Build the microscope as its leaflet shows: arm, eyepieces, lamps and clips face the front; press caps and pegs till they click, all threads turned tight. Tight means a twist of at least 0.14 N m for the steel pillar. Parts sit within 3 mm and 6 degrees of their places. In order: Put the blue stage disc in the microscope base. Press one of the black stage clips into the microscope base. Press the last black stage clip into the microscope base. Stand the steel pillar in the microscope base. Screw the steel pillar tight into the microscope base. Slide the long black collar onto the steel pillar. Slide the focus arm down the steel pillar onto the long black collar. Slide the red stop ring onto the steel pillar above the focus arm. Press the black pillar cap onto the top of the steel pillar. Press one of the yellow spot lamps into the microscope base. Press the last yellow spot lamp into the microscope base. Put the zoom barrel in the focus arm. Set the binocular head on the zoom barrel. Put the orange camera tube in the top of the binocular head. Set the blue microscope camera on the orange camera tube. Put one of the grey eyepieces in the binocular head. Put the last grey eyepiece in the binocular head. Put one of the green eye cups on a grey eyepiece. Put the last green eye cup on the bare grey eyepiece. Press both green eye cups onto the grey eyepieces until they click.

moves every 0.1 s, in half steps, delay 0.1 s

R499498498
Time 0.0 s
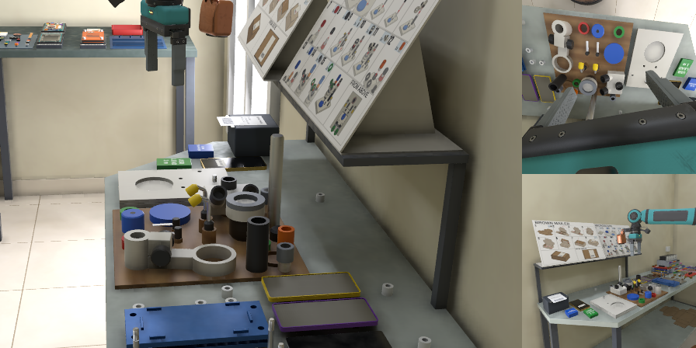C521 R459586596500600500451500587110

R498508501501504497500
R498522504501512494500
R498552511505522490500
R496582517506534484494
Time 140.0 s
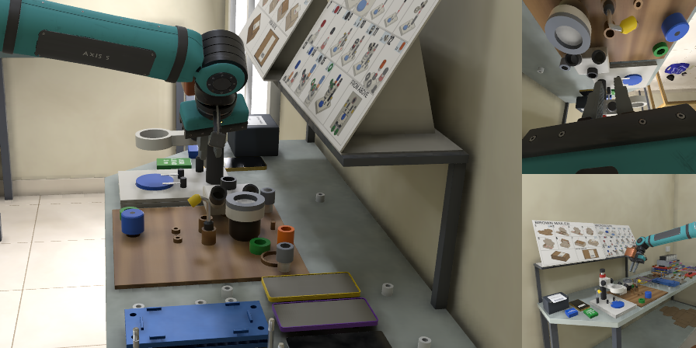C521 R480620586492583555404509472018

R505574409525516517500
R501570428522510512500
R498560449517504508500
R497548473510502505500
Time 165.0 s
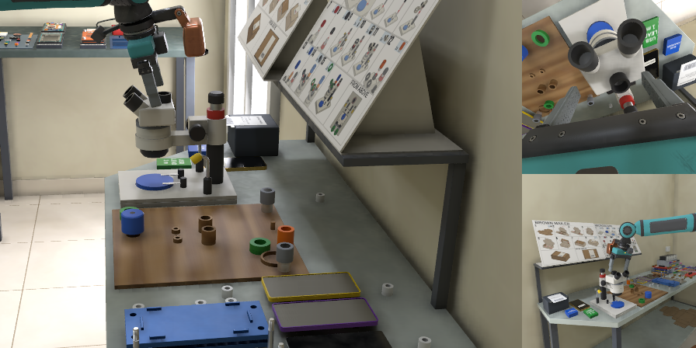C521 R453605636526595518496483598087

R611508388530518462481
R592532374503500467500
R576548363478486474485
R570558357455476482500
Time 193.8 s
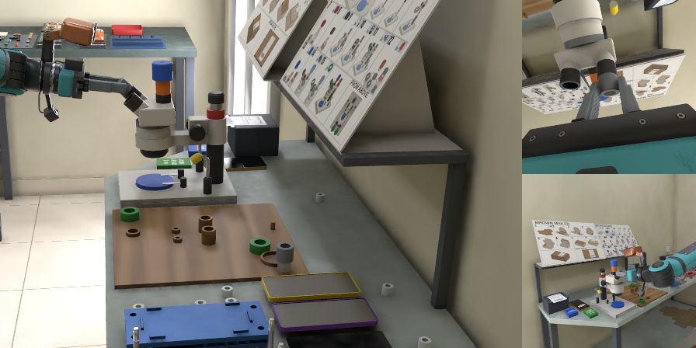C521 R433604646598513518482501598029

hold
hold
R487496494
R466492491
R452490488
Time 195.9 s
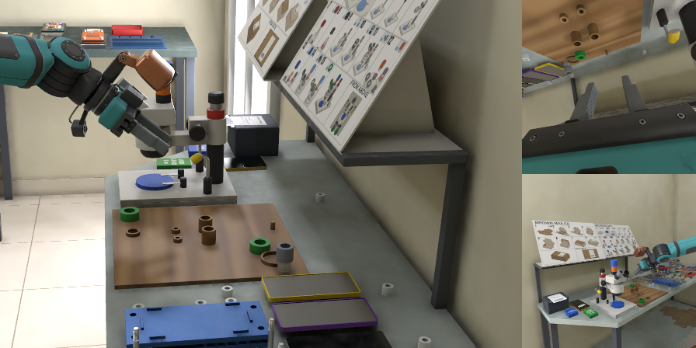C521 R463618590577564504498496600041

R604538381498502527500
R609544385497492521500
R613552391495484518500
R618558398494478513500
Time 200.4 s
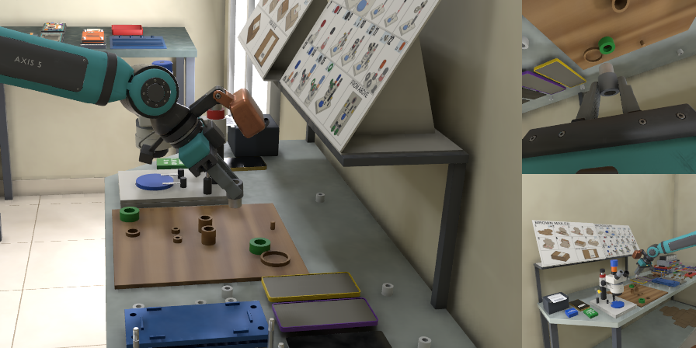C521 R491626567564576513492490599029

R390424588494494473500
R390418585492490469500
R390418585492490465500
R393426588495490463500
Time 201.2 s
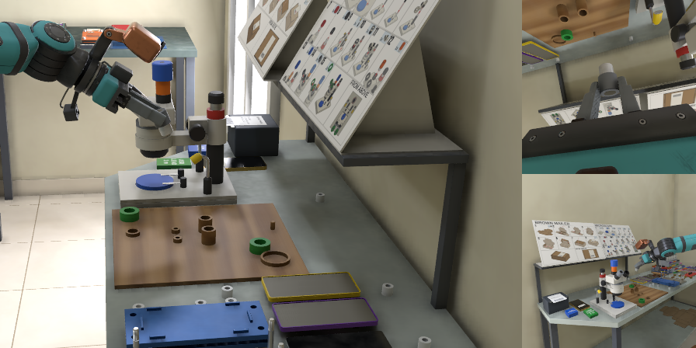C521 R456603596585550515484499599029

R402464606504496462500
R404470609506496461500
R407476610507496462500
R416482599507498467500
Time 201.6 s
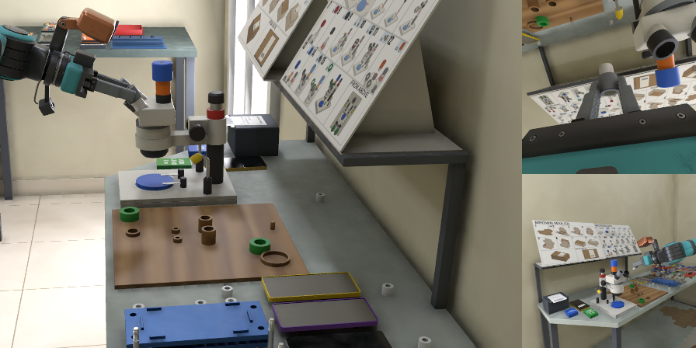C521 R441598613593531517482500598029

R433490584504498473500
R455498560503500482500
R483508537502500489500
R502510518501500494500
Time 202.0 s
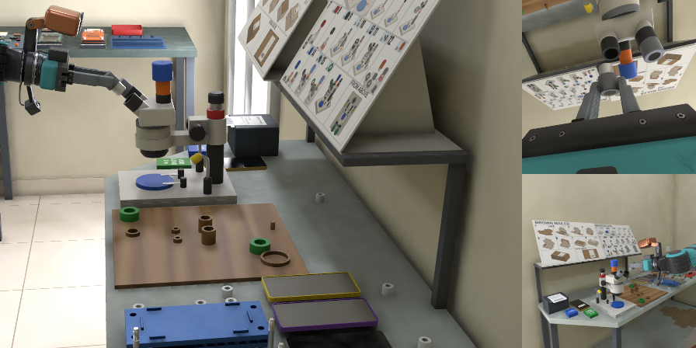C521 R429596627597515519481500598029

R509510506
R507506500
hold
hold
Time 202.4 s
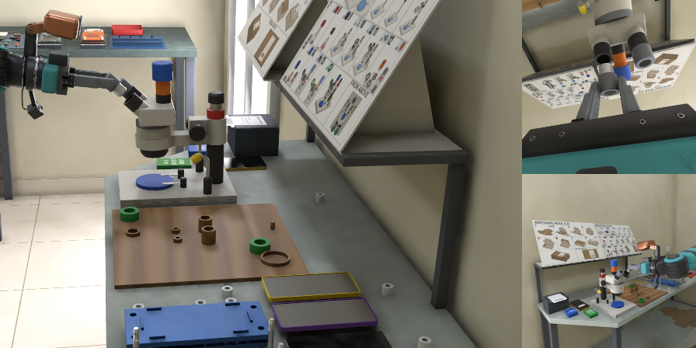C521 R429597630597513519481500598029

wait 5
R500498496
hold
hold
R499498498
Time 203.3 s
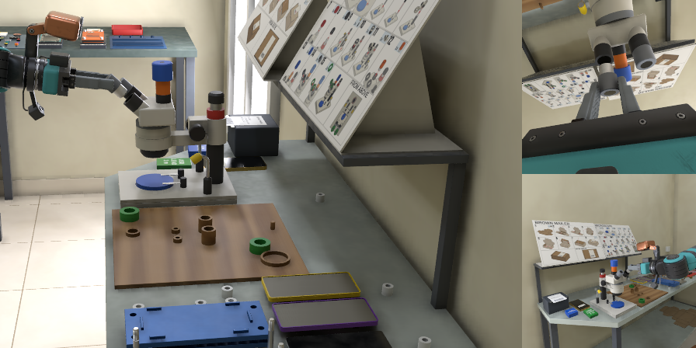C521 R430598629597513519481500598029

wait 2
R503502501
R507506500502502499500
R513510501
R514512500
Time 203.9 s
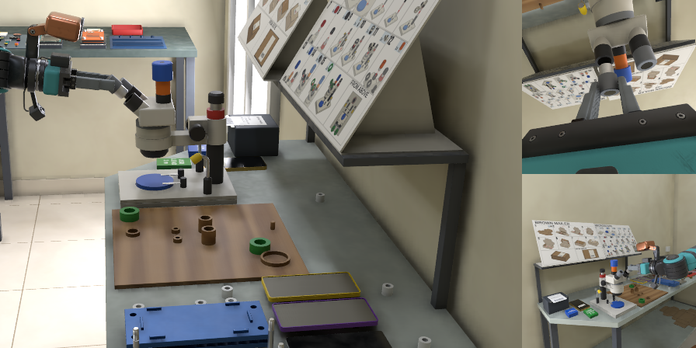C521 R430598629597513519481500598029

R516514502
R517516501
R518518503
R520518501
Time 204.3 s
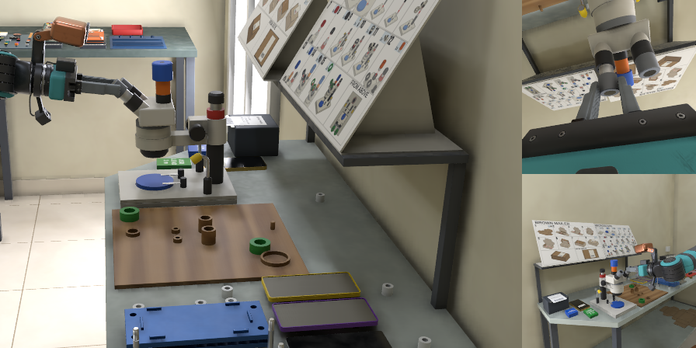C521 R433601630598512518482499598029

hold
hold
hold
hold
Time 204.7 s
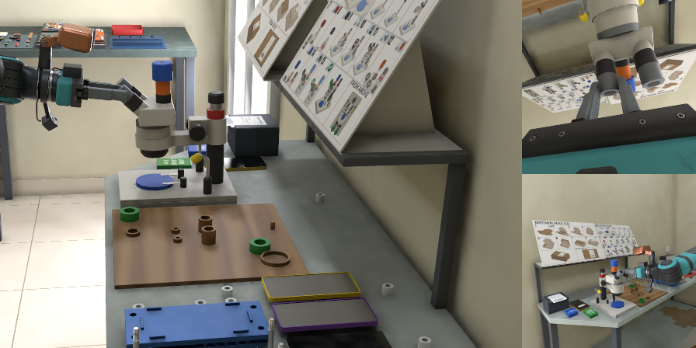C521 R436603630598512518482499598029

R499498498500500500512
hold
hold
R499498498
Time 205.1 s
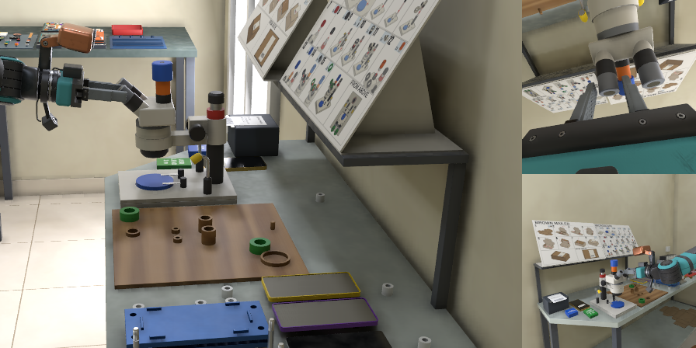C521 R436603630598513518482499598041

R491498497
R472494494
R457492489
R452490488
R459496488499494506500
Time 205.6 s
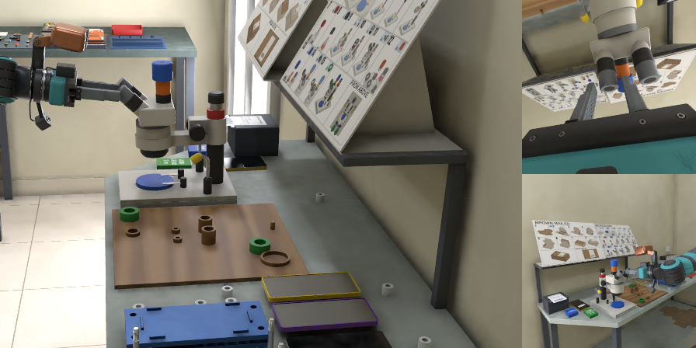C521 R431603630598512518482499598041

R471506488496486517500
R483522485494474532500
R490538478489464550500
R495552470486460564504
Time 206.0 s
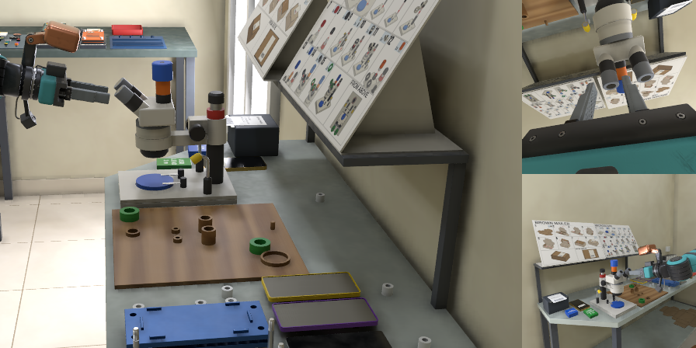C521 R427605628594523526474499596041

R497556466486464566500
R502558466485472565500
R503558465485478562503
R507564455481490567500
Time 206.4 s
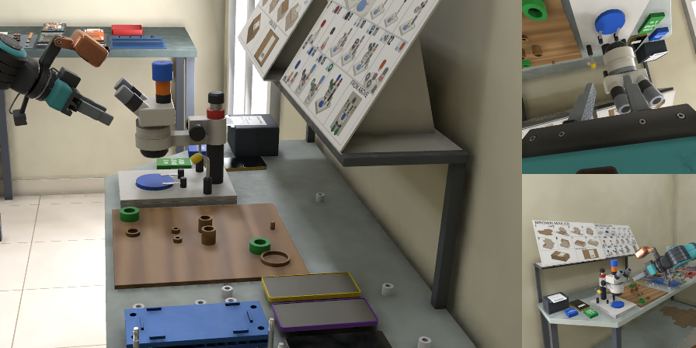C521 R427615622573557538457495590048

R508568442478500573500
R510574434474512578500
R518578429470528583500
R529580427469542584500
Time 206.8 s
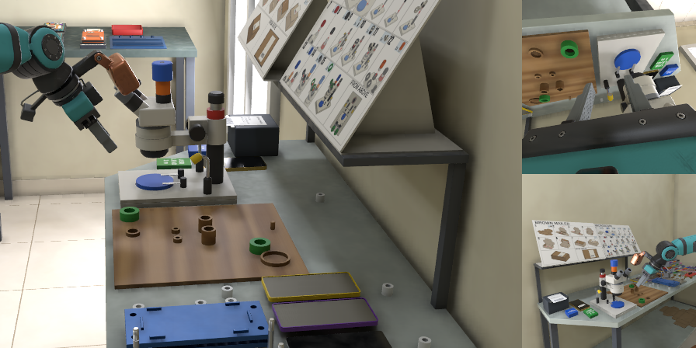C521 R430626613544585529461489592048

R542580432469554577500
R548576445472558563500
R545568459477554546500
R537560472483542530500
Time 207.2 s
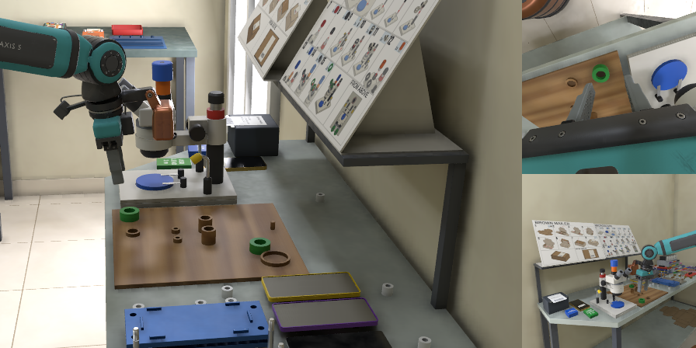C521 R437639603510599507492494600048

R522550483489526516500
R511538491495514508500
R502524496
hold
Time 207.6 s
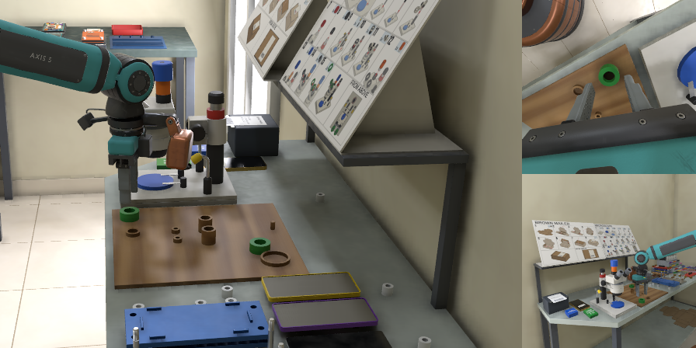C521 R441647601500600500508500600048

hold
hold
hold
R499518498
R497538499
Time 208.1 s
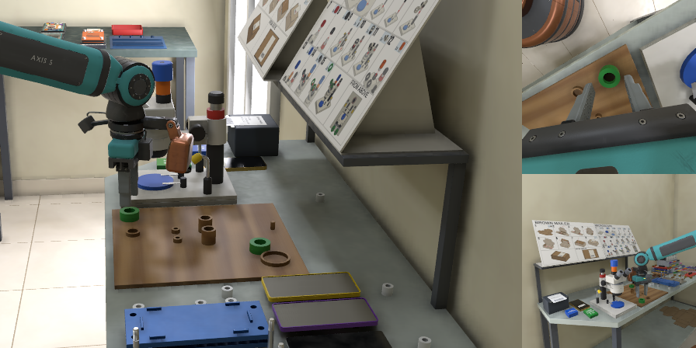C521 R441648601500600500508500600048

R497550499
R498548501
R499532498
R499516498
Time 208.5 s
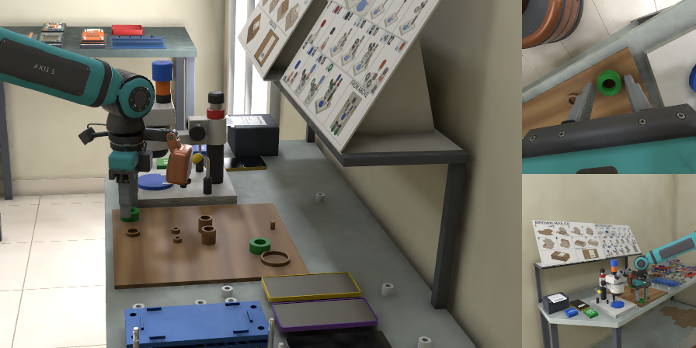C521 R441655601500600500508500600048

hold
R499498498499500498480
hold
hold
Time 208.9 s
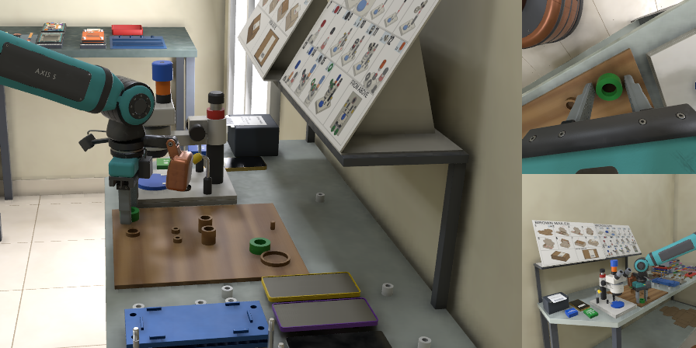C521 R441658601500600500508500600047

hold
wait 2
R498484501502500499500
R493468504503500498500
R485442517512502492500
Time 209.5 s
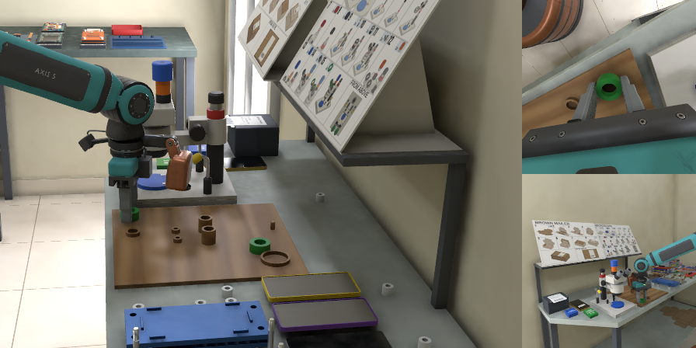C521 R441657601501600500508500600037

R473422532521504484500
R457402551530502476500
R442390566534498471500
R431386573529490467500
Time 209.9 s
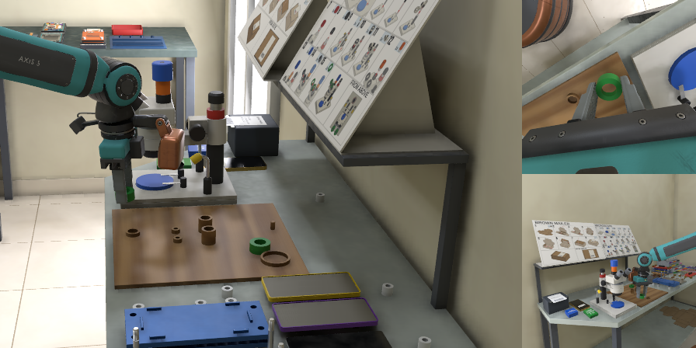C521 R437646605508599508509491599037

R426386576518484462500
R435384580508484457500
R448380586502492451500
R467378593500500448500
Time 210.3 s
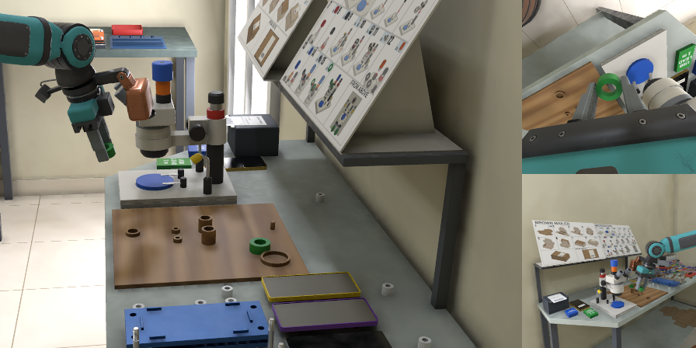C521 R426628617527594521499478598037

R482378597499508443500
R496384598499514446500
R505394592500518448500
R512416578499516458500
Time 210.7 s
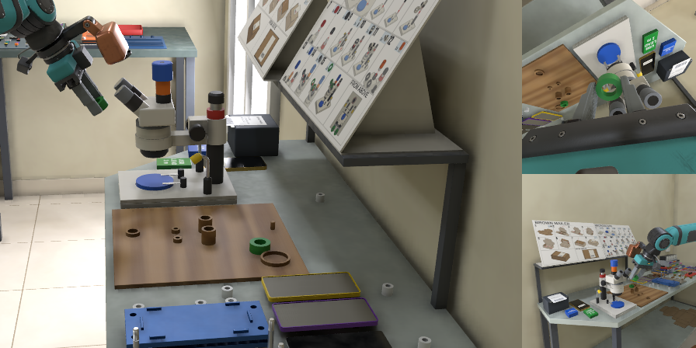C521 R422609632554582519495480598037

R516440559500514467500
R520468535
R521492518500506488500
R519504507
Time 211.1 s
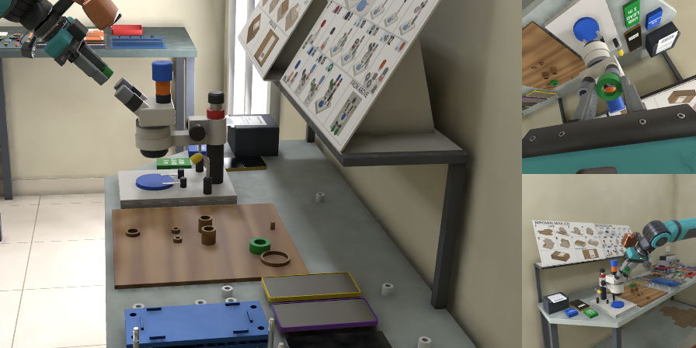C521 R424598644571570514500481598037

R513508501
hold
hold
hold
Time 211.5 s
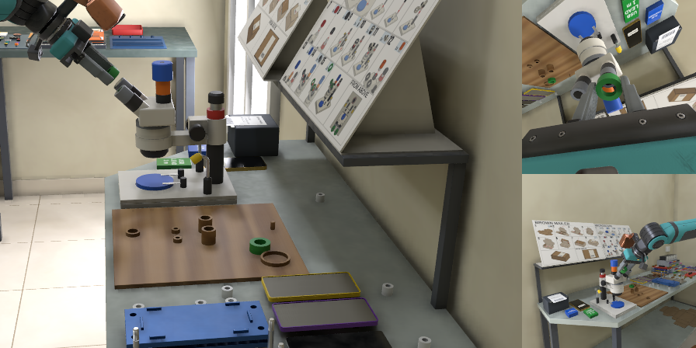C521 R427599645572568513500482598037

hold
R506502498501500502500
R511506498
R513510499500500504500
R512510500501500502500
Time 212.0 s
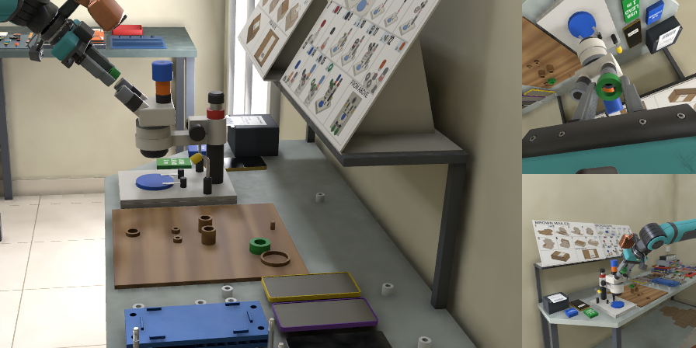C521 R428600645572568513500481598037

R512510500
R512510500
R509506499500500500500
hold
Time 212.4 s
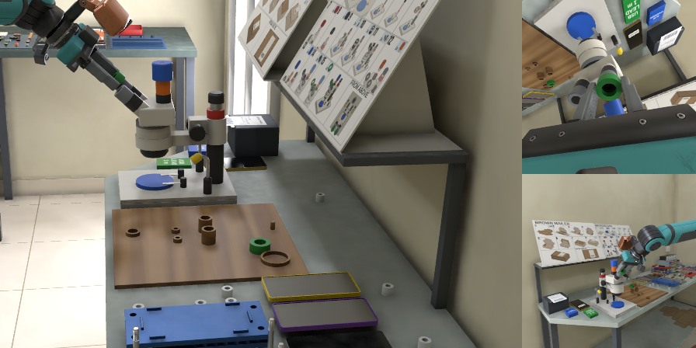C521 R430602645571569513501481598037

hold
R501498497500500500512
hold
hold
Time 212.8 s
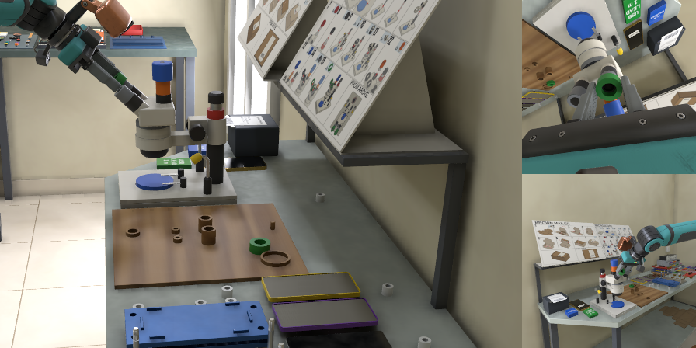C521 R430602645571569513501481598047

hold
R496496498
R485484495
R474472493
R471466485
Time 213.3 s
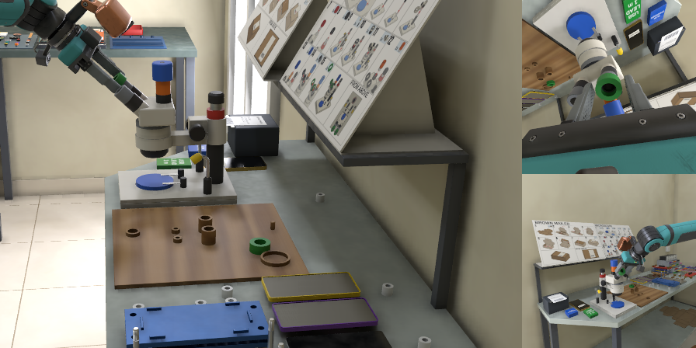C521 R430602645571569513501481598049

R479468475500498500500
R498468449498494504500
R519468419496488505500
R540472389492484510500
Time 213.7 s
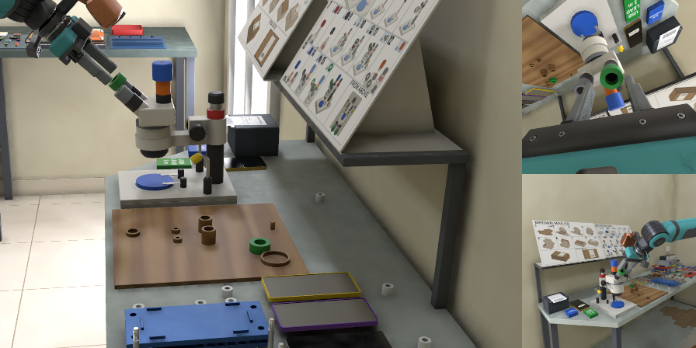C521 R427597642571569513500482598049

R559482369490480514500
R575504369488478518500
R584526375487480520500
R592552388486486526500
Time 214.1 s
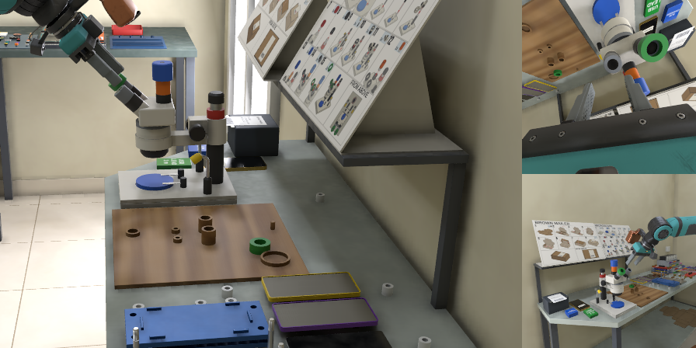C521 R435594623564575516491486599049

R595574401486492530500
R599592410488502536500
R598600416492512539500
R595602411495524541500
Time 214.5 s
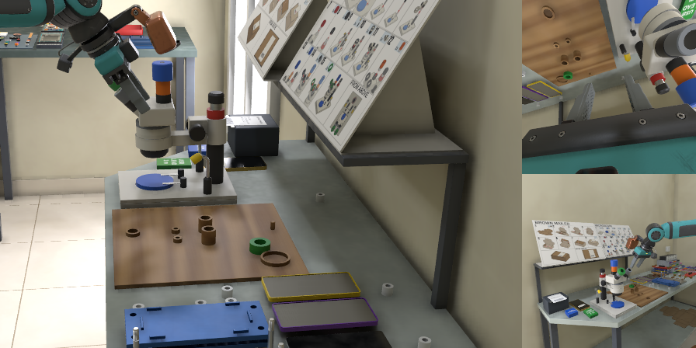C521 R450605606550585514486492599049

R591598405499534543500
R588594396502540544500
R585588393504544543500
R587586392502542539500
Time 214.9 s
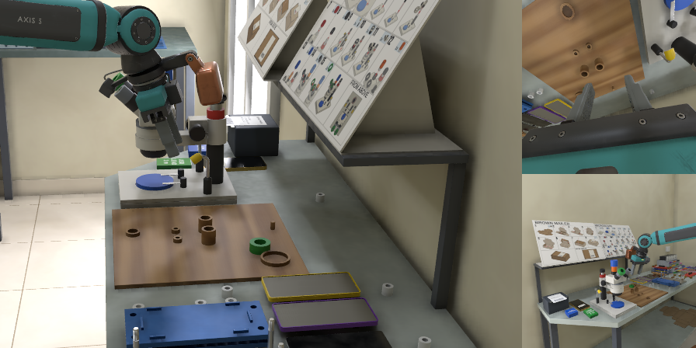C521 R466621592530595508503491600049

R590584397499538536500
R601586409496532531500
R609586425494524528500
R613578451492516522500
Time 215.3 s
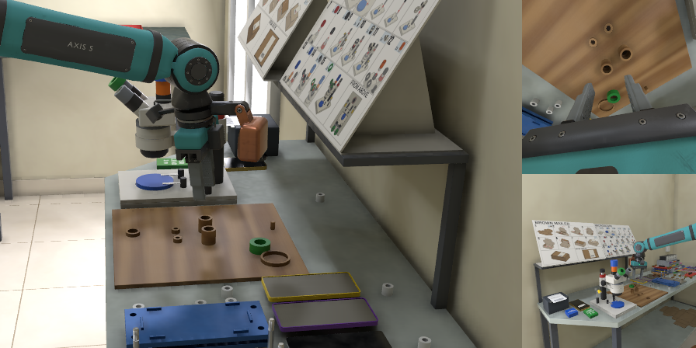C521 R481635575510599504526493596049

R611564473495508515500
R594544492495504508500
R570528502
R543512503
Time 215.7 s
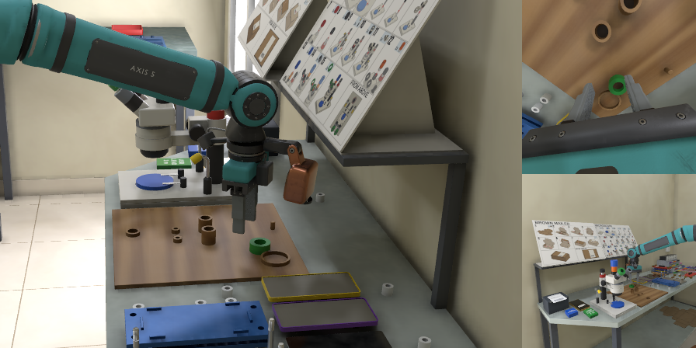C521 R499647569500600501533499594049

hold
hold
hold
hold
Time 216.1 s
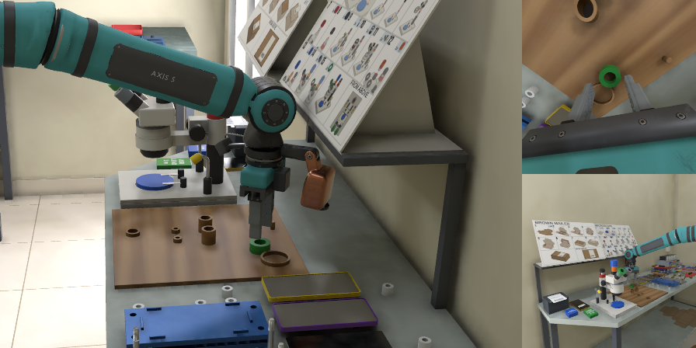C521 R504648570500600500534500594049

hold
R498498501
hold
R497498502
hold
hold
R498498501
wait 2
R498518501
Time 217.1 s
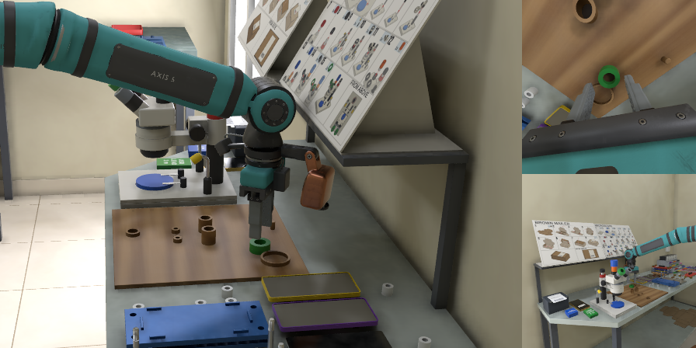C521 R504649570500600500534500594049

R498536501
R498548501
R498546501
R497530499
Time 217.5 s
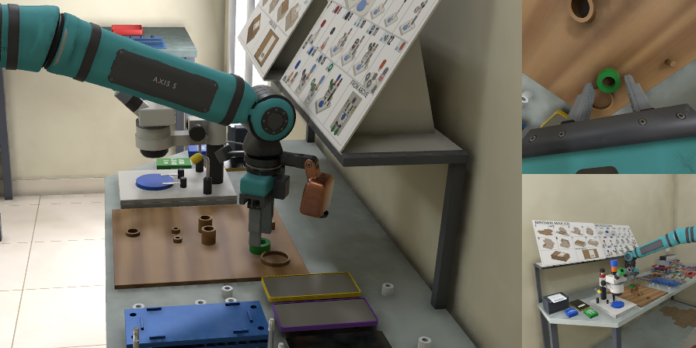C521 R504653570500600500534500594049

hold
hold
R497498499500500500479
hold
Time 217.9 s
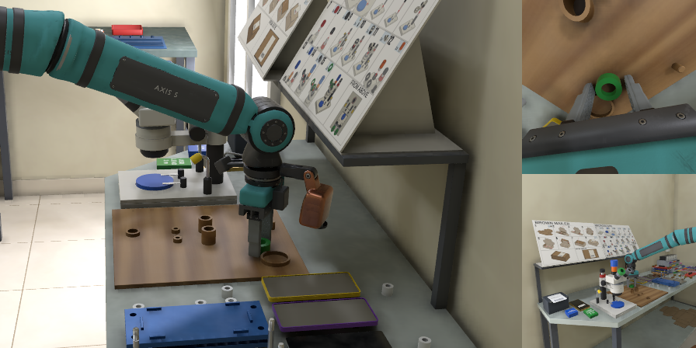C521 R504657570500600500534500594049

hold
hold
R500498500
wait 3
R494484502499500498500
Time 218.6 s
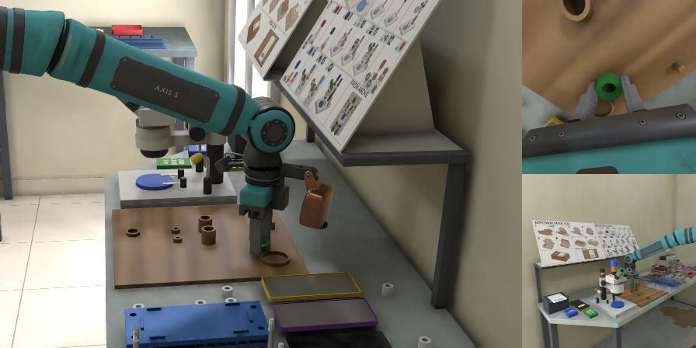C521 R504657570500600500534500594037

R486468504501498497500
R465444516502494492500
R442428528503488486500
R418418546505484478500
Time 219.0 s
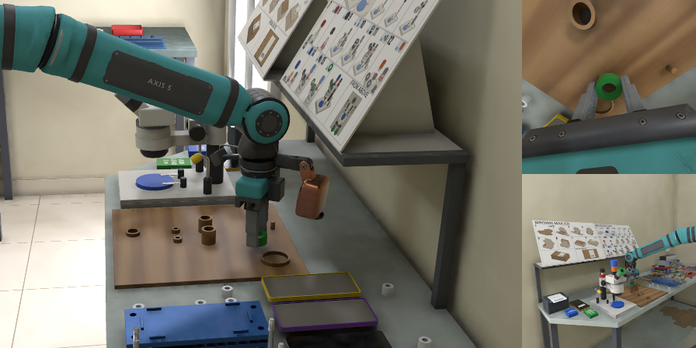C521 R501652571502600501532499595037

R400412559505480475500
R387412565504480473500
R384410567504478473500
R381410567502476473500
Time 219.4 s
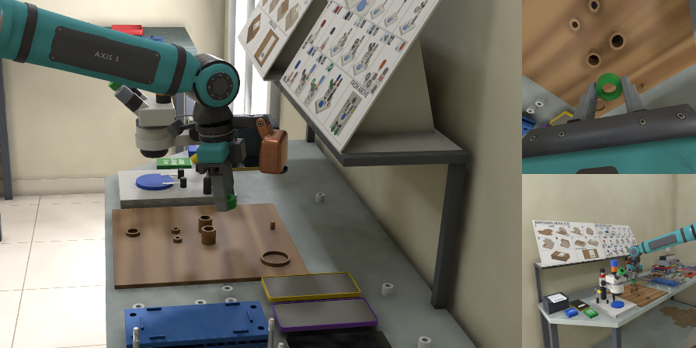C521 R486639581516599504521493597037

R384408563500470471500
R386402559496462467500
R388396555495454463500
R395388555493446457500
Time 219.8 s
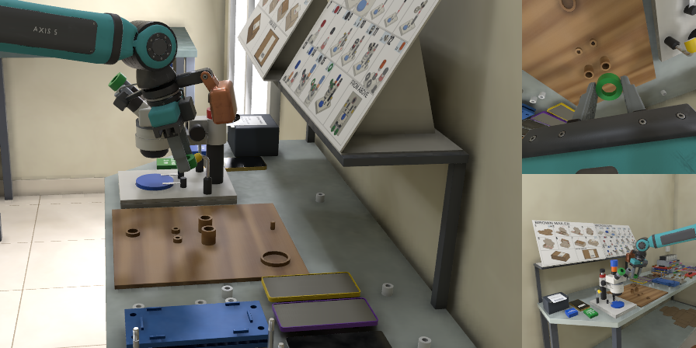C521 R467624591532595507502492600037

R401384561495442451500
R405388573498446449500
R403400586502458451500
R405422597506476461500
